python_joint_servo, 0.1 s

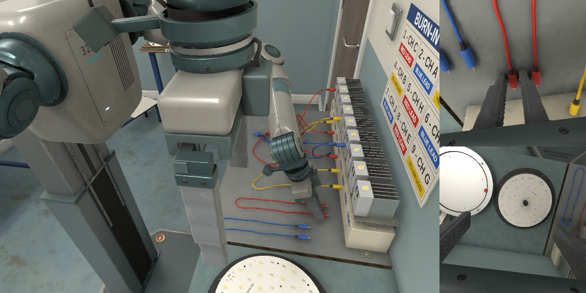R joints -22 132 31 121 -55 73 -135, 463 -332 473, 0 0 -100, 0 100 0, 128. L joints 63 19 -98 93 37 -72 86, 634 34 16, 42 -1 -91, 1 100 0, 21. Torso joints 831. Base. Camera 522 -538 720, -22 75 -62, 97 21 -9
right.servo_j([-0.385, 2.310, 0.545, 2.112, -0.954, 1.273, -2.351])
right.gripper.move(0.128)
left.servo_j([1.092, 0.332, -1.709, 1.629, 0.642, -1.264, 1.503])
left.gripper.move(0.021)
torso.move(0.831)
base.move(0.000, 0.000, 0.000)

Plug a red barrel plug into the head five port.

left.servo_j([1.093, 0.328, -1.711, 1.628, 0.638, -1.270, 1.506])
left.gripper.move(0.000)
